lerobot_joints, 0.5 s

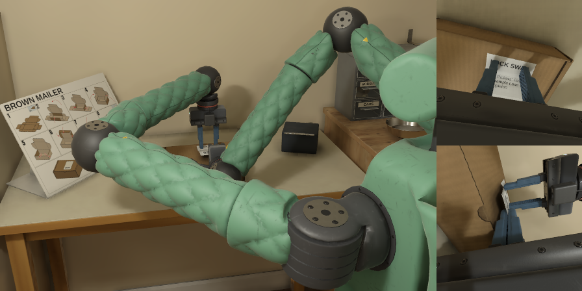R joints 123 -7 -129 110 44 -99 49, 750 156 89, 96 -26 -10, 10 -3 99, 0. L joints 99 36 -92 93 97 -93 42, 838 132 86, 0 0 -100, -26 -97 0, 36. Torso joints 450. Camera -534 713 698, 84 -38 -38, -42 -91 -2
{"right_j1.pos": 122.8, "right_j2.pos": -7.0, "right_j3.pos": -128.9, "right_j4.pos": 110.1, "right_j5.pos": 44.2, "right_j6.pos": -98.8, "right_j7.pos": 49.3, "right_grip.pos": 0, "left_j1.pos": 99.3, "left_j2.pos": 35.7, "left_j3.pos": -92.2, "left_j4.pos": 92.8, "left_j5.pos": 97.0, "left_j6.pos": -92.6, "left_j7.pos": 42.0, "left_grip.pos": 32, "t1.pos": 449.9}

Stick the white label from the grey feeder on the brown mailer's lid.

{"right_j1.pos": 122.8, "right_j2.pos": -7.0, "right_j3.pos": -128.9, "right_j4.pos": 110.1, "right_j5.pos": 44.2, "right_j6.pos": -98.7, "right_j7.pos": 49.2, "right_grip.pos": 12, "left_j1.pos": 99.1, "left_j2.pos": 35.7, "left_j3.pos": -92.2, "left_j4.pos": 92.7, "left_j5.pos": 97.0, "left_j6.pos": -92.5, "left_j7.pos": 41.9, "left_grip.pos": 33, "t1.pos": 449.3}
